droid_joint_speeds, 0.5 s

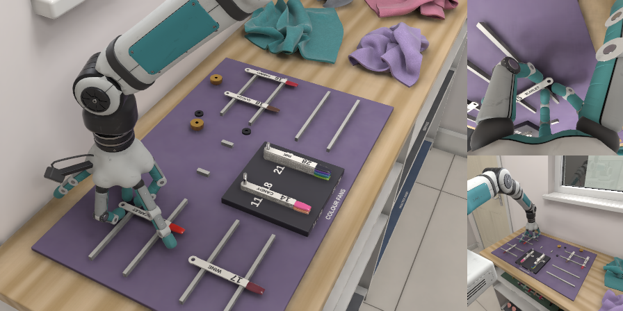R joints -14 73 59 0 49 109, 719 165 16, 0 0 -100, -8 -100 0, 23, tips 0 -19 133, 113 -37 129, 12 16 133, -12 16 132, -110 -35 132. Torso joints 753. Base. Camera 301 686 713, 30 -68 -67, -92 -40 1

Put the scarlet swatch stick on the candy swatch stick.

[0.00, 0.01, -0.01, 0.00, 0.00, 0.00, 0.90, 0.000, 0.011, -0.001, 0.000, 0.000, 0.000, -0.006, -0.011, 0.000, 0.006, -0.008, 0.000, 0.000, 0.000, 0.000, 0.000, 0.000, 0.000, 0.000]
